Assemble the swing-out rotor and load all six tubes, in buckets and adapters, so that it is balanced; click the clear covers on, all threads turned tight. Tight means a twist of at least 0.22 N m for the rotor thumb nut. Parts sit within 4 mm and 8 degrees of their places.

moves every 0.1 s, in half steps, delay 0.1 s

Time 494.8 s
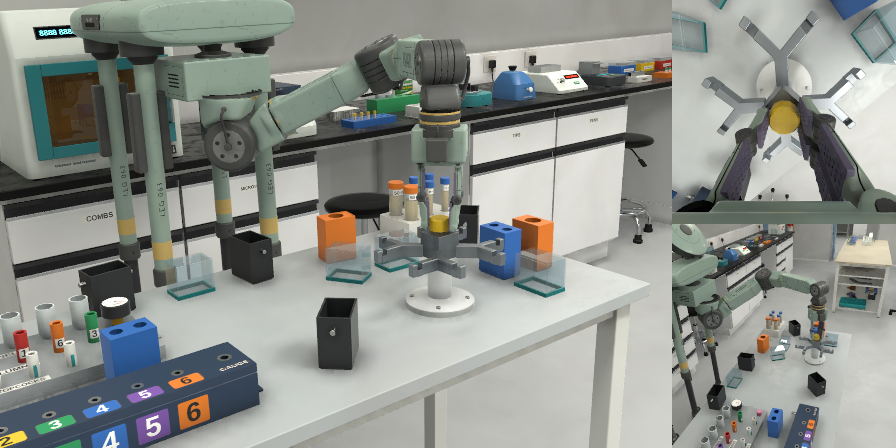C518 R543596540500600500597500477032e527543629

hold
hold
hold
R500500500500508500500
R500500500500546500500
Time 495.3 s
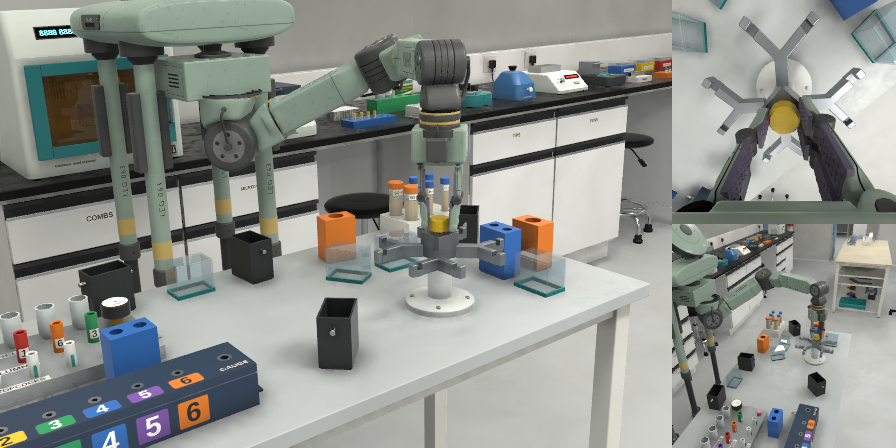C518 R543596540500600500597500476032e527543629

R500500500500586500500
R500500500500606500500
R500500500500608500500e512530499
R500500500498608500500
R500500500498610500500
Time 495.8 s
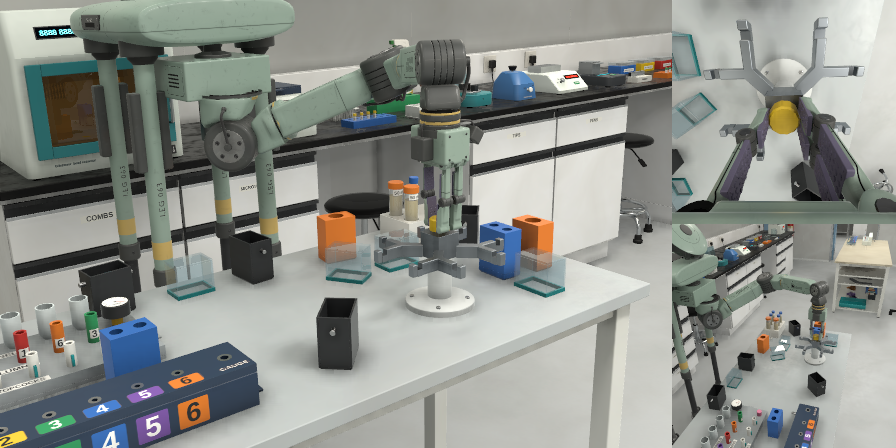C518 R543596540500600500546500411032e529548629

R500500500500608500500
R500500500500606500500
R500500500498608500500
R500500500498608500500
R500500500498610500500
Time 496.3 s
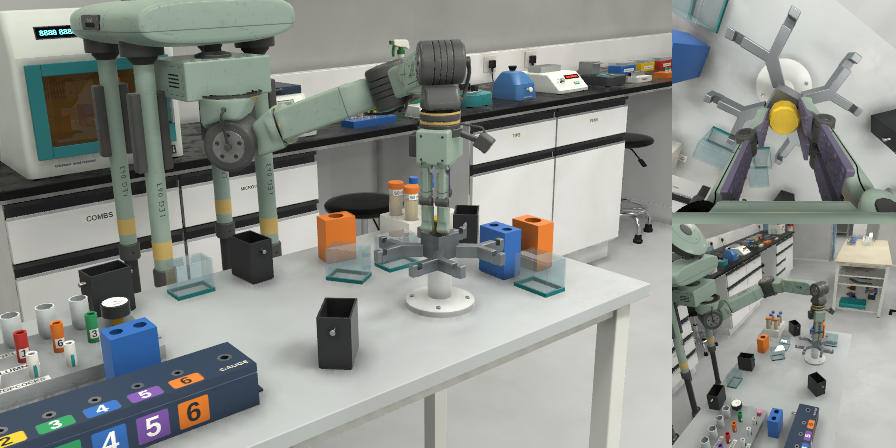C518 R543597540500600500448500414032e531553628

R500500500498608500500
R500500500498610500500
R500500500498610500500
R500500500498608500500
R500500500500608500500e498492502
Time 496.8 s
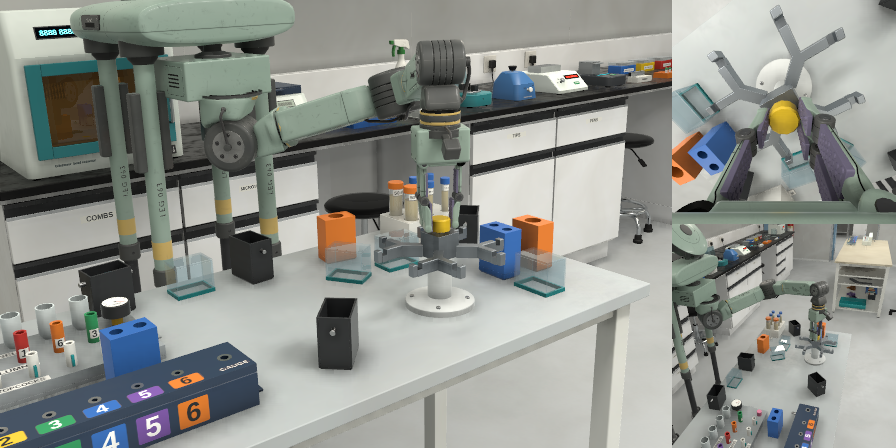C518 R543597540500600500400500501032e532557627

R500500500500608500500
R500500500498610500500
R500500500500608500500
R500500500500608500500e498490502
R500500500500610500500
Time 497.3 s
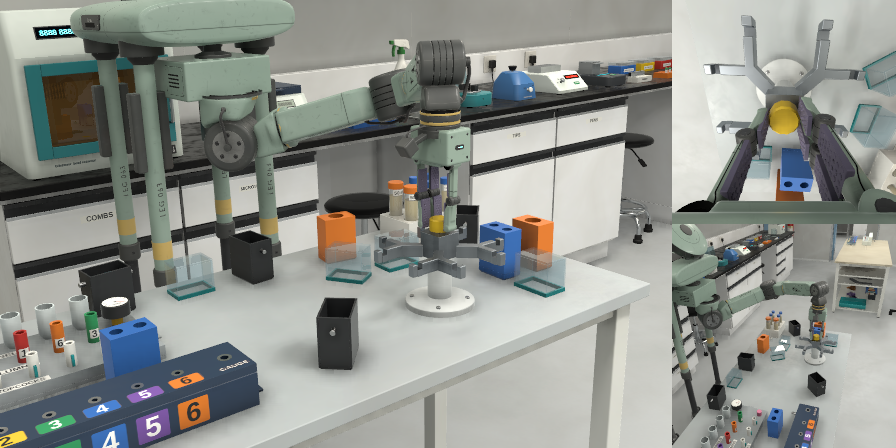C518 R543597540500600500448500586032e532558627

R500500500500608500500
R500498500500608500500
R500498500498608500500e502504502
R500498500498608500500e498486506
R500498500500608500500
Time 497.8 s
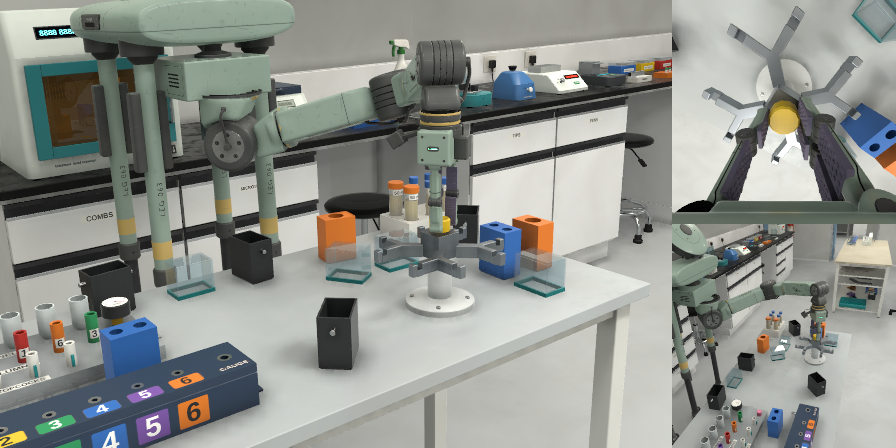C518 R543597540500600500547500588032e532558627

R500498500500608500500
R500498500498602500500
R500498500498566500500
hold
R500498500500504500500
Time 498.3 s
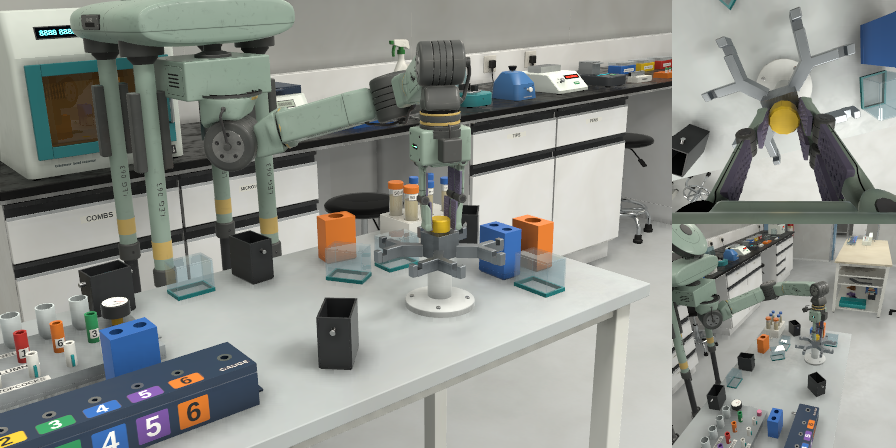C518 R543597540500600500596500528032e532559627

hold
hold
R500498500500500500510
R500498500500500500509
hold
hold
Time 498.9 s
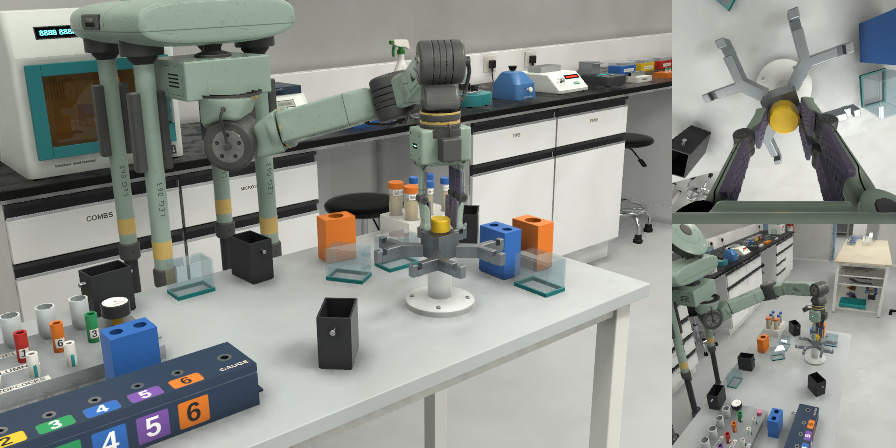C518 R543596540500600500596500528039e532559627

R500502500500492500500
R500500500500454500500
R500500500500414500500
R500500500500394500500
R500500500500392500500
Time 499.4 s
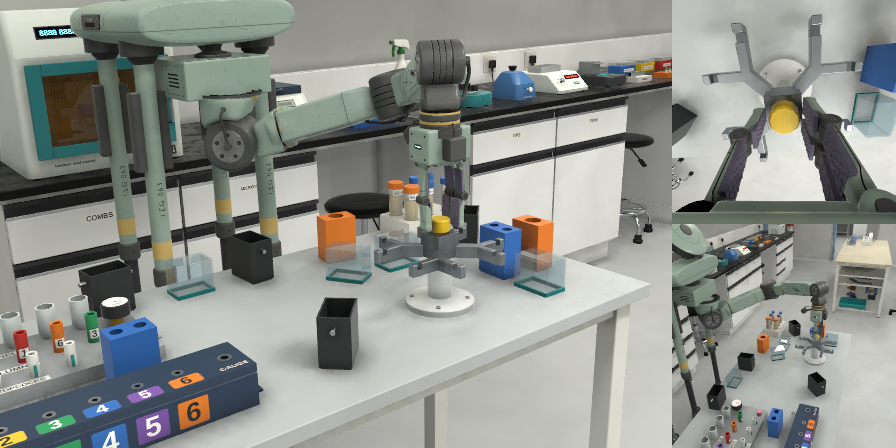C518 R543596540500600500581500559041e532558627

R500500500500390500500
R500500500500392500500
R500500500498392500500e495480508
R500500500498392502500
R500498502500390502500
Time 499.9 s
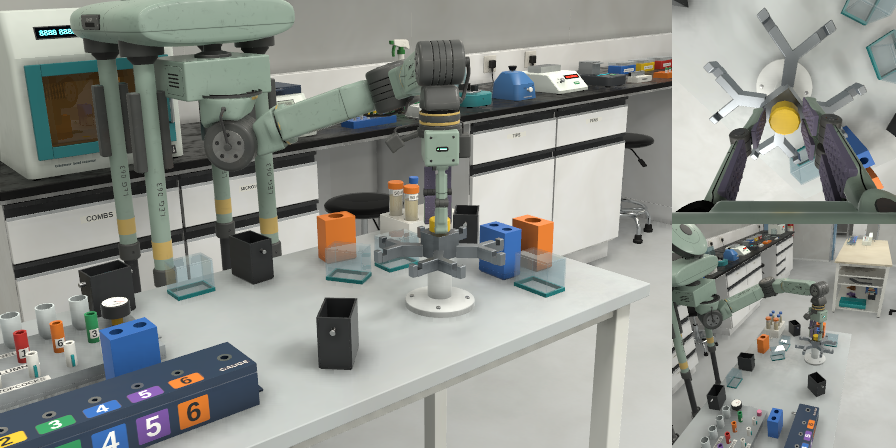C518 R543597540500600500493500600041e531553628

R500500500502392500500
R500500500500394500500
R500500500500392500500
R502498500500390500500
R500500498500390500500e496492500
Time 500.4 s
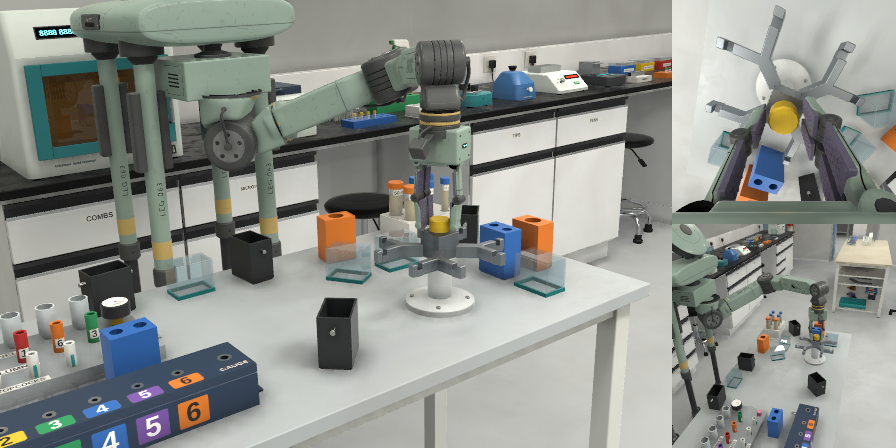C518 R543597540500600500411500545041e529548629

R500500500500390500500
R500500500500392502500e496490502
R500500502500392500500e504506502
R500500500500392500500
R500500500500392500500e498496500
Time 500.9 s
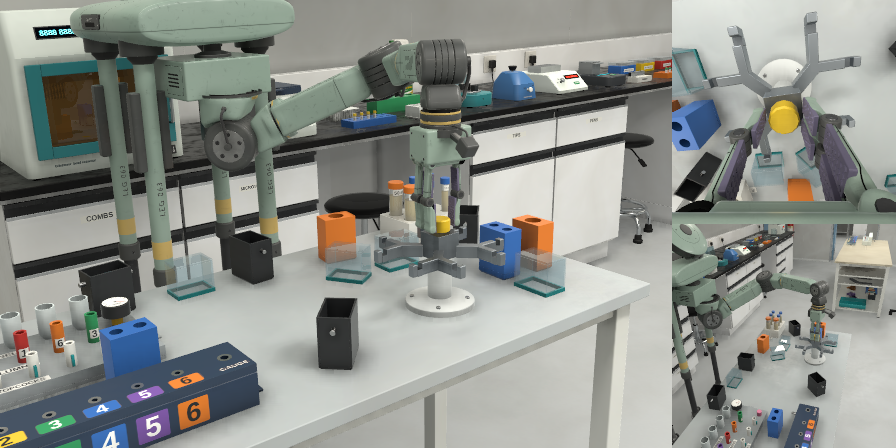C518 R543596540500600500416500446041e529547629

R500500500500394500500e502508500
R498500500500392500500
R500500500500390502500e498494500
R500498500500392500500e502504500
R500500500500394500500
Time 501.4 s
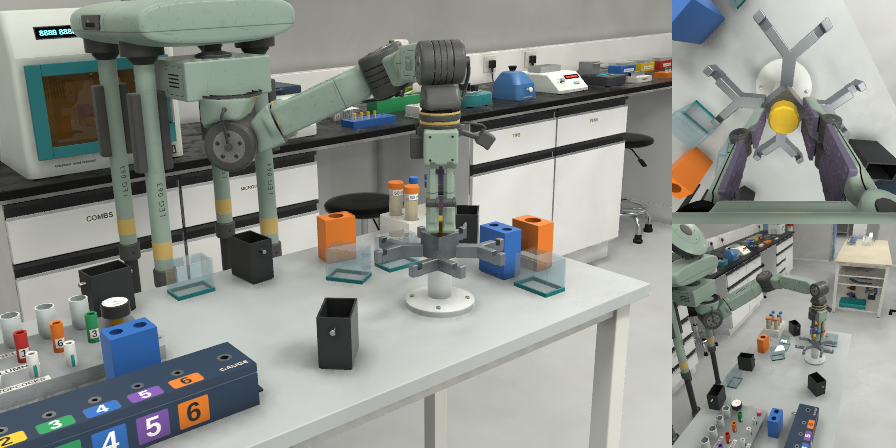C518 R543596540500600500503500400041e528546629

R500502500500390502500e502504500
R500500500500392500500e504508498
R500500500500390500500
R498500500500396500460
R500500500500438502500
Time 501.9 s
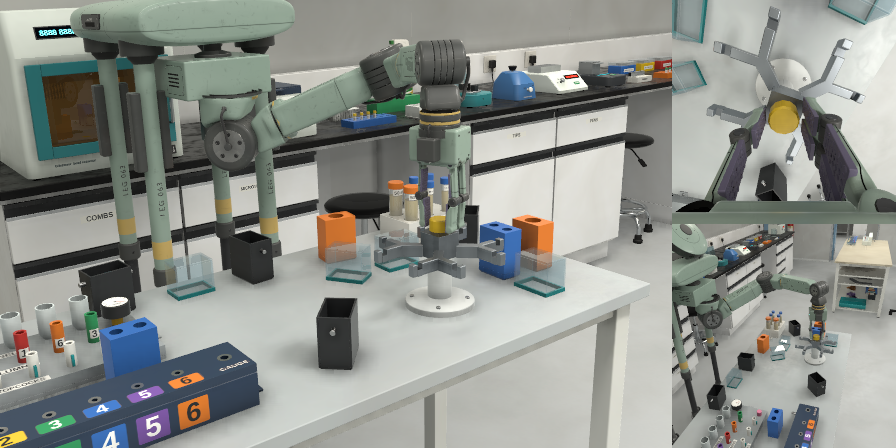C518 R543597540500600499587500450041e528546629

R500502500500478502500
hold
R500502500500508500500
R500502500500546500500
R500502500500586500500
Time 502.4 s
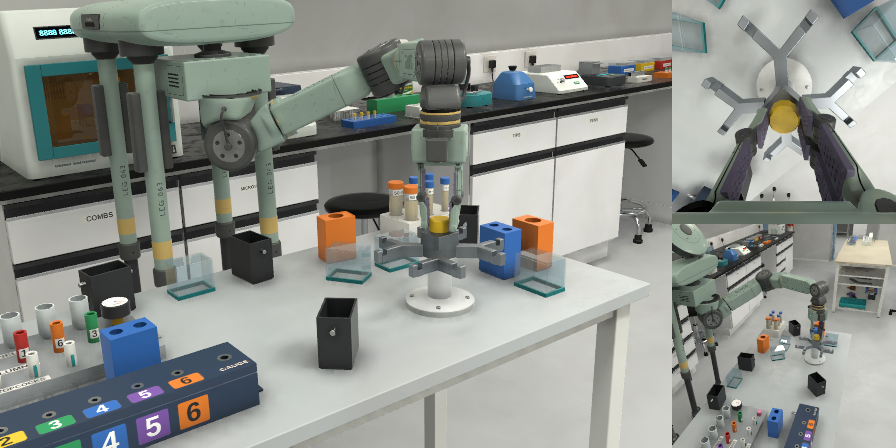C518 R543596540500600499597500474032e528545629

R500502500500604498500
R500502500500612498500
R500502500500612498500
R500502500500610498500
R500502500498610500500
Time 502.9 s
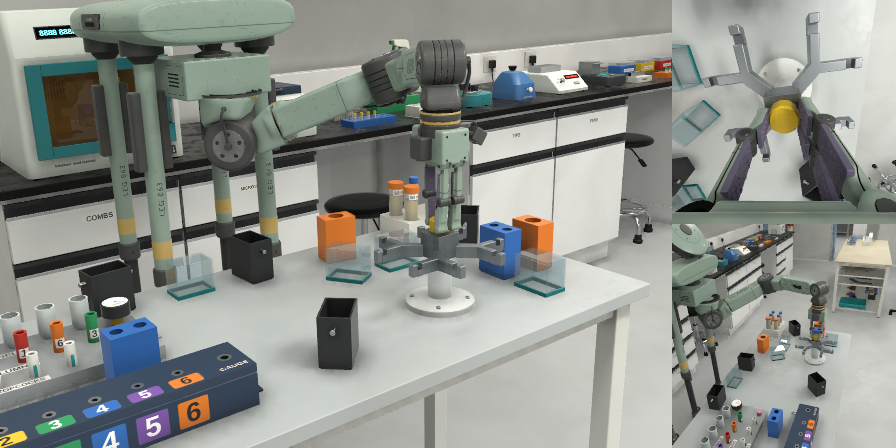C518 R543596540499600500537500407032e530550628

R500502500498612500500
R500502500498610498500
R500502500498610500500
R500502500498608500500
R500502500498608500500
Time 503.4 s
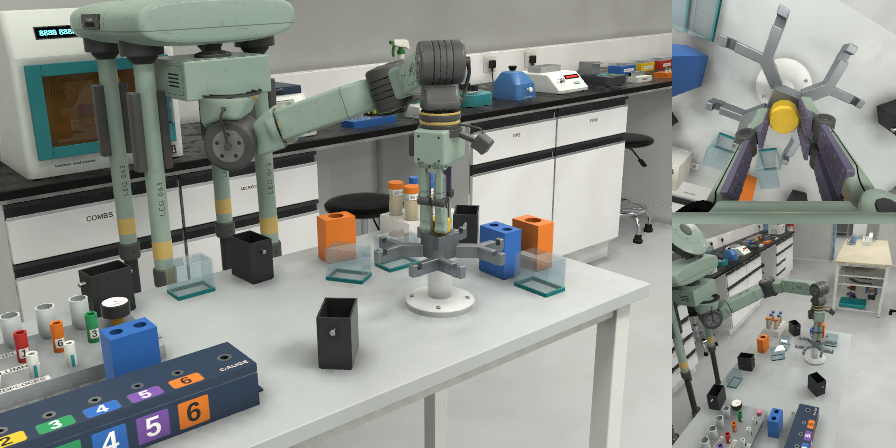C518 R543597540500600500439500420032e531554628

R500502500498610500500
R500502500498610500500
R500502500498608500500e502502502
R500502500498610500500
R500502500500610500500
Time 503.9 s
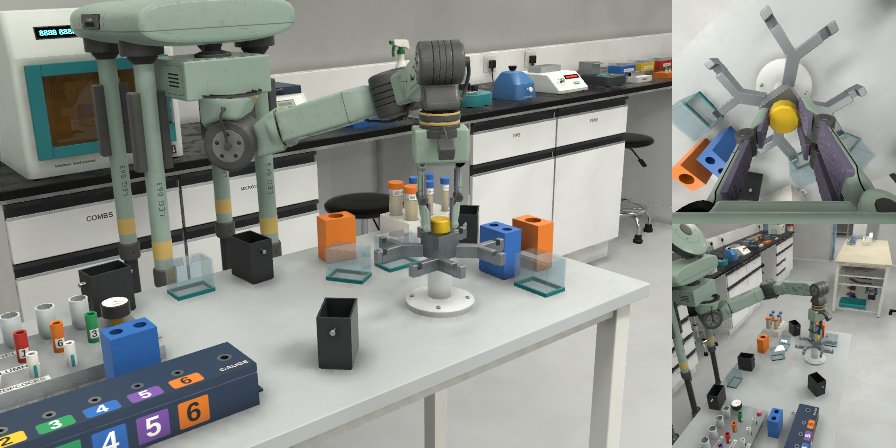C518 R543597540500600500401500510032e532557627

R500502500500610500500
R498502500500610500500e500498502
R498502500500610500500e496484504
R498502500500608500500
R500502500500608500500
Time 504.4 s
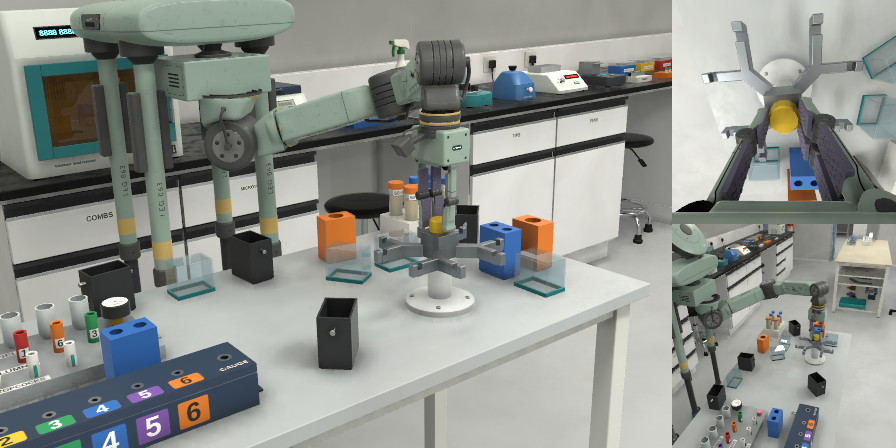C518 R543597540500600500458500591032e532557627

R498502500500610500500
R498502500500608500500e498490504
R498502500500608500500
R500500500500606500500
R500500500500608500500
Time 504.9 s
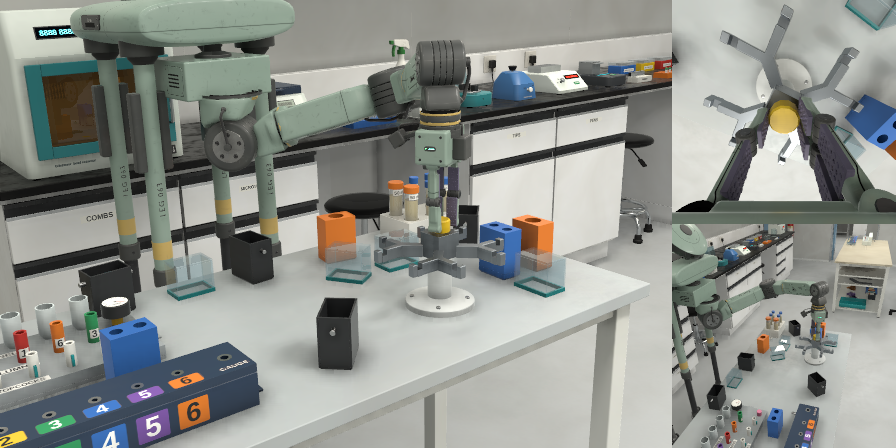C518 R543597540500600500556500583032e532557627

R498500500500602500500
R498500500500564500500
hold
hold
hold
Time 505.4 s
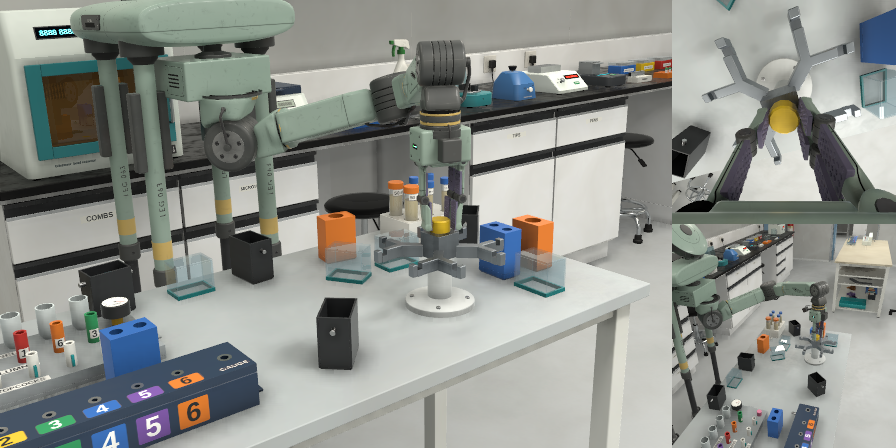C518 R543597540500600500596500528032e532560627

R500500500500500500510
R500500500500500500509
hold
hold
hold
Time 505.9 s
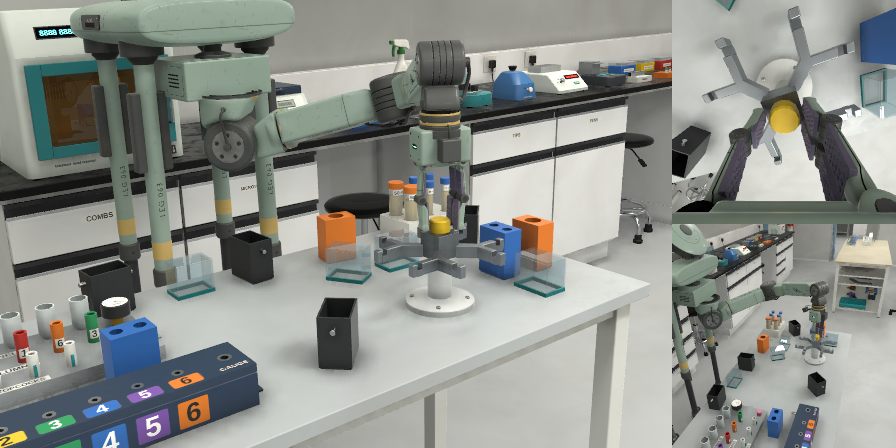C518 R543597540500600500596500528041e532560627

hold
R500500500500476500500
R500500500500432500500
R500500502500402500500
R500500502500394500500
R500500500500394500500
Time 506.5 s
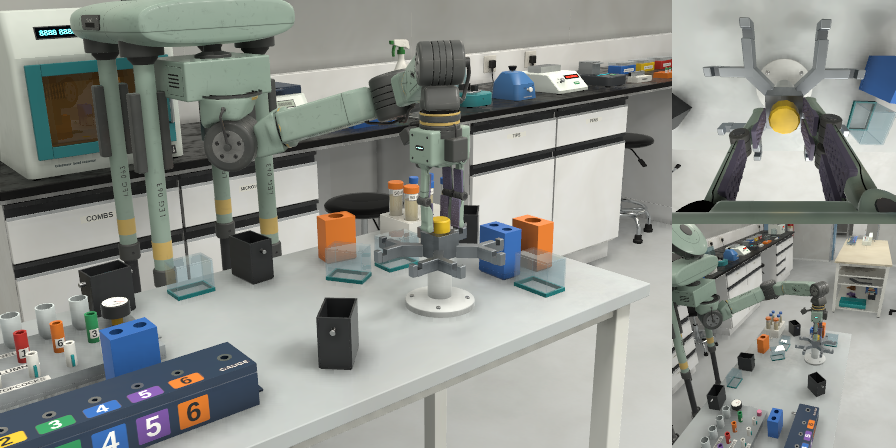C518 R543597540500600500575500567041e532558627

R500500500500390500500
R500500500500390502500
R500500500498392502500
R500500500500392500500
R500500500500392500500
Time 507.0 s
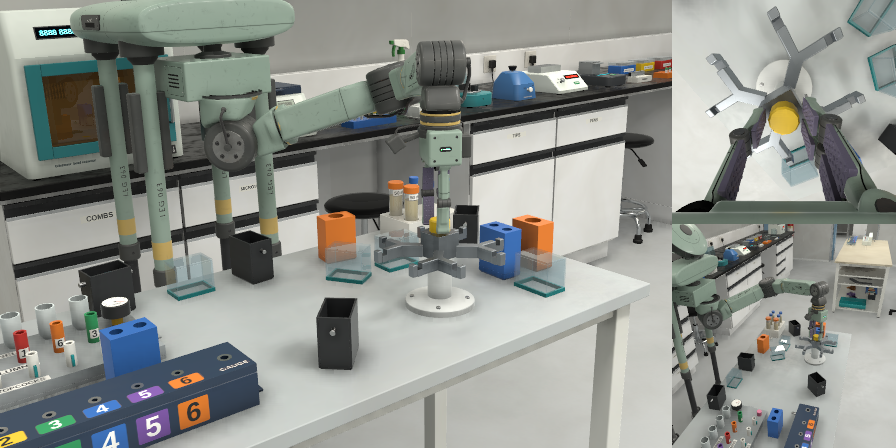C518 R543597540499600499482501598041e531554628

R500500498500392500500
R502500500500394500500e492474503
R500500500500392500500
R500500502500392500500
R498500500500394502500e496490502
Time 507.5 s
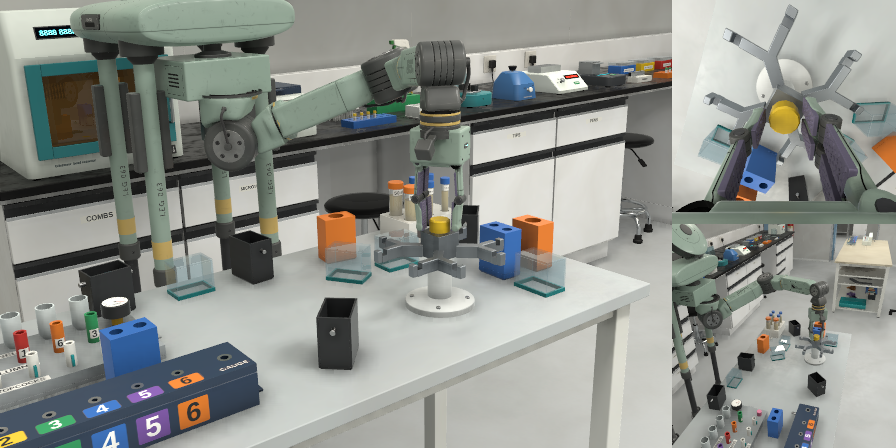C518 R543597540500600500406500535041e529548629

R500498500500392502500e500502500
R500500500500392500500
R500500500500392500500e502504500
R500500500500390500500e504506498
R500502500500392502500
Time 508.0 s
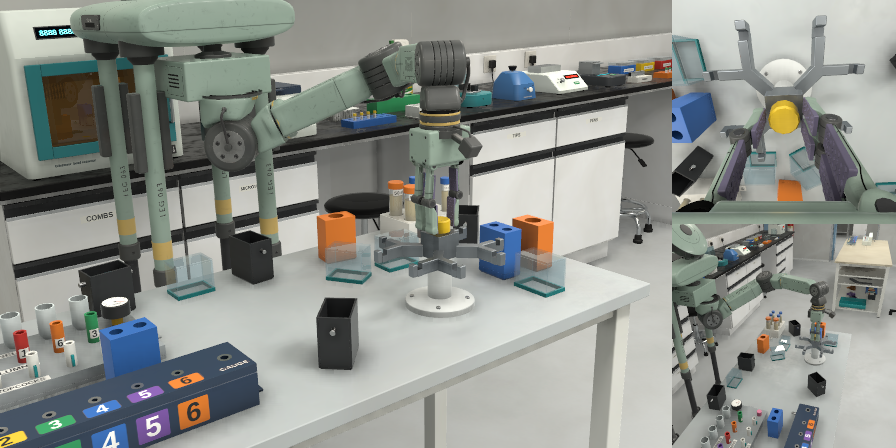C518 R543597540500600499422500438041e529547629

R500500500500392500500e500500498
R500498500500394500500
R500500500500390502500e498496498
R500500500500390500500e504510498
R500500500500392500500
